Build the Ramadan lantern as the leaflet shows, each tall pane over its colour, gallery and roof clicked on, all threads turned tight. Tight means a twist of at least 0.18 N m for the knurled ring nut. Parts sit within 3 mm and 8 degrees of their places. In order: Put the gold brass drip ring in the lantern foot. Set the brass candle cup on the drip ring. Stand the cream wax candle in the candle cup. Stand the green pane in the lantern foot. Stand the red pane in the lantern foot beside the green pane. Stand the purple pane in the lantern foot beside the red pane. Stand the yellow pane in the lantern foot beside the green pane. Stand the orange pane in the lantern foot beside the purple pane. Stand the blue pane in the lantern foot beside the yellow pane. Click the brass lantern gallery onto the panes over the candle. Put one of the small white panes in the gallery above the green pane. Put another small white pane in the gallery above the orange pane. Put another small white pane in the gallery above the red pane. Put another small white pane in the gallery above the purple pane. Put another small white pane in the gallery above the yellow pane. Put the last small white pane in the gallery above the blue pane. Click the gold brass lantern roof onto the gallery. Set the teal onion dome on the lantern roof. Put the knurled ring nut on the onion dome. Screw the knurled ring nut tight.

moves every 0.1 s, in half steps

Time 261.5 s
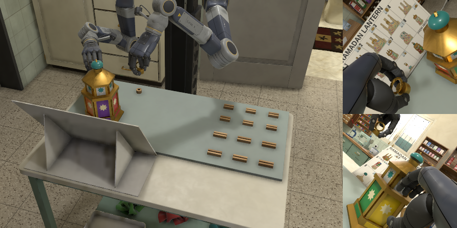C539 R431709572518572433519431431049t514515624i521579625m504579625r488580622l473582609e447732678 L472682539500600500564500576016t515469624i524438625m507438625r490457556l478458551e548681566

L402452516498476501500t502488497
L402452516498476501500
L403456515500478500500t501489497i499507498m500504499e406434508
L406462516500478500500
L420474514498480501500t501488496i499508497
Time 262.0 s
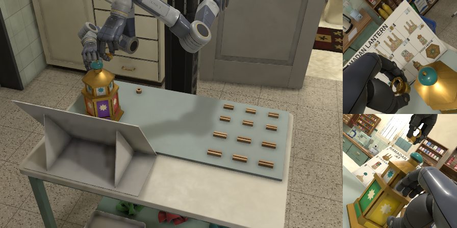C539 R430709572518572433519431431049t514515624i521579625m504579625r488580622l473582609e447732678 L445670543500600501546499589016t515469624i524437625m507438625r490457556l478458551e521664567

L437488513498484501500t501487496i499509498m499505498
L462502507498490501500i499508498
L483512503t501491497i499507498m500504498
L497512502t502492498m500503499
hold
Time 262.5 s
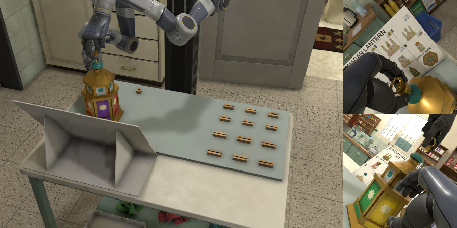C539 R430709572518572433519431431049t514515624i521579625m504579625r488580622l473582609e447732678 L435671545500600500539500592016t515470624i524438625m506438625r490457556l478458551e512661571

Lt502490498
hold
hold
L506502501
L508506502t501492498i498506499m500502499
